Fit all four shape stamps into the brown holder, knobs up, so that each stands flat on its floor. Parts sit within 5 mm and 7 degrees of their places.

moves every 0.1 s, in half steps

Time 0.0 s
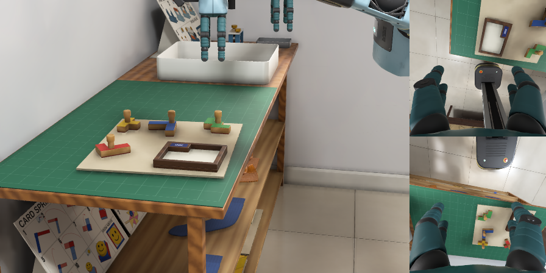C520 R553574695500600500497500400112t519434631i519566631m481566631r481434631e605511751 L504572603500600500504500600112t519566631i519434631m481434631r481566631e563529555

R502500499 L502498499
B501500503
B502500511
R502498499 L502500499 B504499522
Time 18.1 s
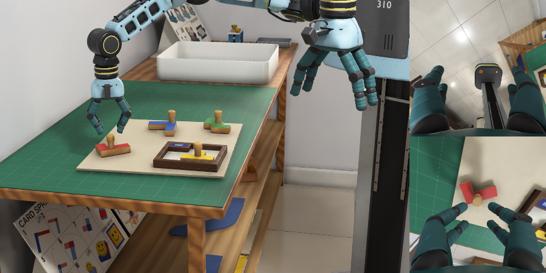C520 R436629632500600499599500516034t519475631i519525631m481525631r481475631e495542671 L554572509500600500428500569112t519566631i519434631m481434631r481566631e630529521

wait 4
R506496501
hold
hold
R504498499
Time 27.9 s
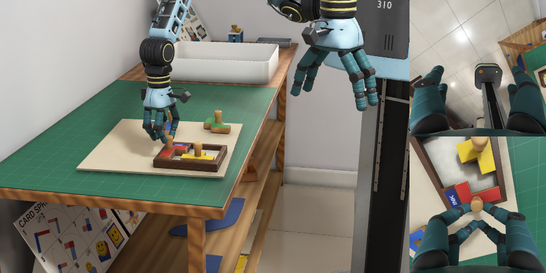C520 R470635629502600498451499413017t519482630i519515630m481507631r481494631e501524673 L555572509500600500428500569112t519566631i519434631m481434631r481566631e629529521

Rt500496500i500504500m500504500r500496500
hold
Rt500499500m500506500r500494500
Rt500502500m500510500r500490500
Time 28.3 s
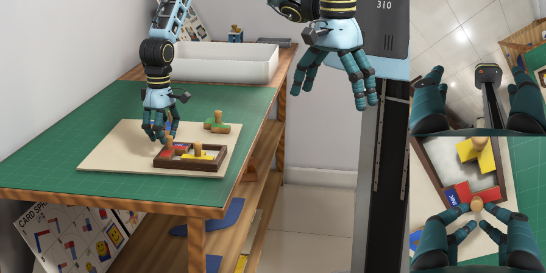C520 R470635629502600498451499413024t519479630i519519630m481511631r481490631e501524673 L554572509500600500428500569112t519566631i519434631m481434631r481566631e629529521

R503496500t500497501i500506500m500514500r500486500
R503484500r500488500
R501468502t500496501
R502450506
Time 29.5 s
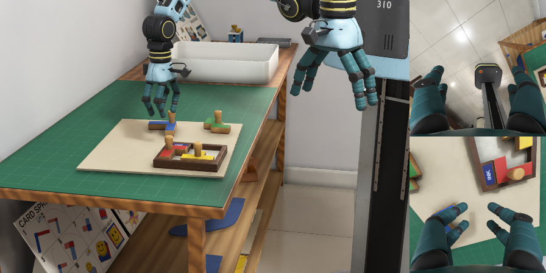C520 R469624656500600498453498412033t519475631i519525630m481525631r481475631e512517694 L554572509500600500428500569112t519566631i519434631m481434631r481566631e629529521

R500500659504496502500e546490556
R500500649506496501500e542494546
R499500634e534498540
R501508603e520506527
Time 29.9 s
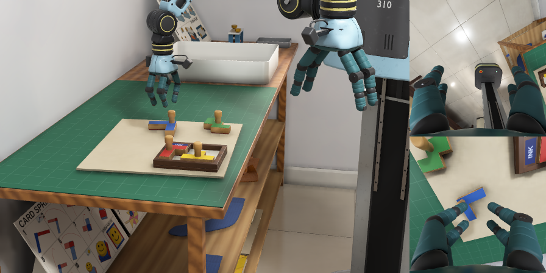C520 R469625680500600499455499411033t519475631i519525630m481525631r481475631e519516703 L555572509500600500428500569112t519566631i519434631m481434631r481566631e629529521

R502518573503498500500e507510517
R501526542
R501526522
R502518509
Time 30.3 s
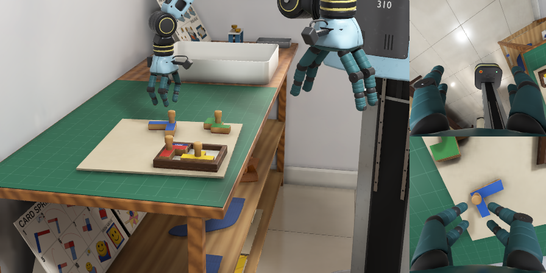C520 R469628689500600499456499410033t519475631i519525630m481525631r481475631e520518706 L554572509500600500428500569112t519566631i519434631m481434631r481566631e629529521

hold
hold
hold
hold
R503506498t500502500i500498500m500497500r500503500
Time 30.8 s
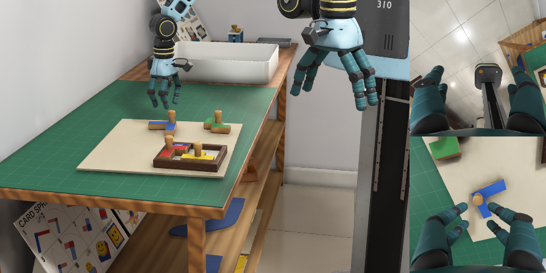C520 R469629689499600500456500410033t519475631i519525630m481525631r481475631e519519706 L554572509500600500428500569112t519566631i519434631m481434631r481566631e629529521

R503516498t500507498i500491498m500491498r500510498
R503526498t500505500i500496500m500496500r500505500
R503534500t500504501i500497501m500496501r500504501
R503532500t500503501i500498501m500498501r500503501
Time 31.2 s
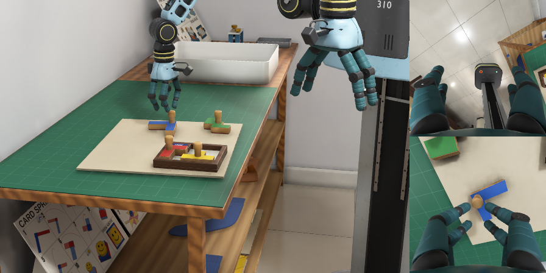C520 R469633689500600500456500410023t519481631i519520630m481519630r481481631e518521706 L554572509500600500428500569112t519566631i519434631m481434631r481566631e629529521

R503526500t500504501i500497501m500496501r500504501
R503516500500500500500t500506500i500496500m500495500r500505500
Rt500501500i500496500m500495500r500505500
Ri500501500m500495500r500506500
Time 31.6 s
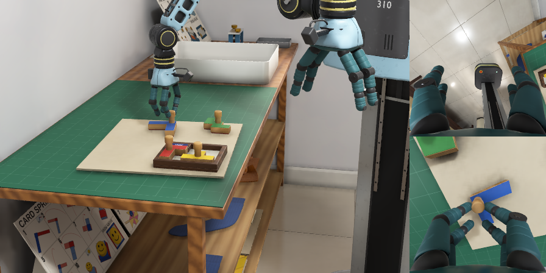C520 R469637689500600500456500410018t519484632i519518631m481515631r481486631e516523706 L554572509500600500428500569112t519566631i519434631m481434631r481566631e629529521

Rt500499499i500500499m500495500r500506500
Rm500495500r500506500
Rm500495500r500506500
Ri500501500m500495500r500505500
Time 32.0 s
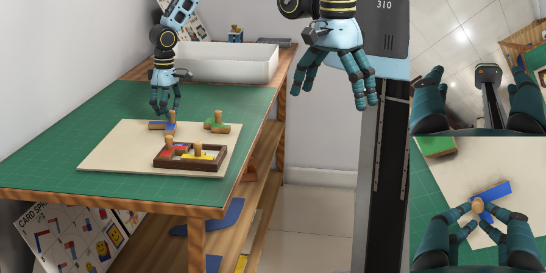C520 R469637689500600500456500410020t519482631i519518631m481509631r481493631e516523706 L554572509500600500428500569112t519566631i519434631m481434631r481566631e629529521

Rm500495500
Rt500506498i500492498m500492496r500509496
Rt500512496i500483494m500484491r500517490
Rt500516493i500476490m500478486r500523485
Ri500478490
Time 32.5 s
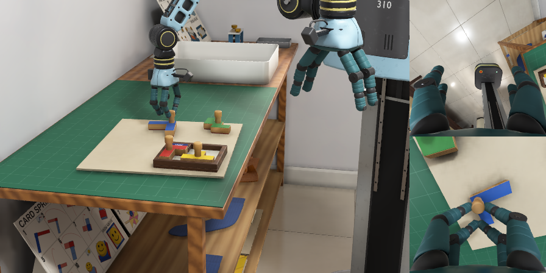C520 R469637689500600500456500410016t519485630i519517630m481506630r481496631e516523706 L554572509500600500428500569112t519566631i519434631m481434631r481566631e629529521

Rt500515494i500477490m500478487r500522486
hold
R502494499
R502484499
R503466500
R503442500
